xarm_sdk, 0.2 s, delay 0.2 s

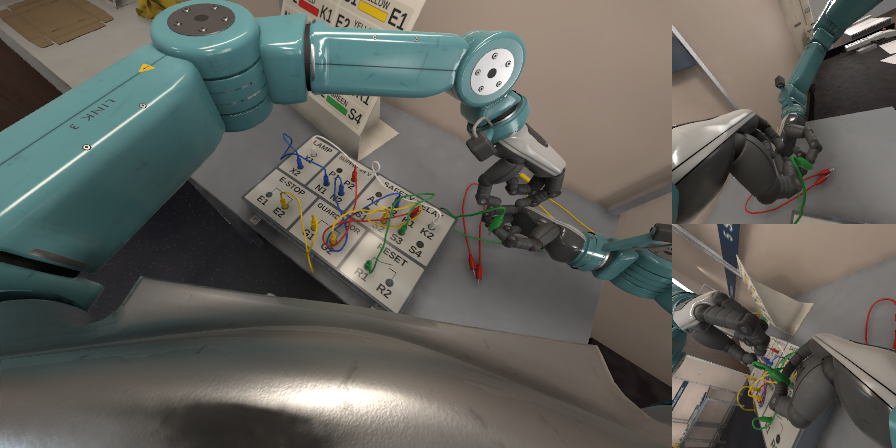R 329 -231 996, -26 97 0, 90 24 -37, 1, tips 17 34 106, 19 57 107, 7 45 63. L 351 -239 1035, -28 -13 -95, -4 99 -12, 11, tips 18 -29 107, 18 -65 108, 6 -43 74. Base. Camera 125 9 1354, 44 6 -90, 14 -99 0
right.set_servo_cartesian([329.1, -231.2, 995.6, -89.3, -68.2, 14.2])
right.set_gripper_position(12)
right.move_thumb(17.4, 34.3, 106.0)
right.move_index(18.6, 56.8, 107.0)
right.move_middle(6.6, 44.6, 62.8)
left.set_servo_cartesian([351.2, -239.2, 1035.2, -172.8, -16.3, -179.7])
left.set_gripper_position(94)
left.move_thumb(17.7, -28.7, 106.5)
left.move_index(17.9, -65.2, 107.7)
left.move_middle(6.1, -43.5, 74.1)
base.move(0.0, 0.0, 0.0)

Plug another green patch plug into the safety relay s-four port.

right.set_servo_cartesian([329.0, -231.3, 995.6, -89.4, -68.2, 14.3])
right.set_gripper_position(0)
right.move_thumb(18.1, 39.5, 103.6)
right.move_index(19.7, 50.6, 103.8)
right.move_middle(6.6, 44.6, 62.7)
left.set_servo_cartesian([347.8, -238.8, 1028.7, -174.7, -16.9, -170.8])
left.set_gripper_position(103)
left.move_thumb(17.1, -27.7, 105.9)
left.move_index(17.9, -65.3, 107.7)
left.move_middle(6.1, -43.5, 74.2)
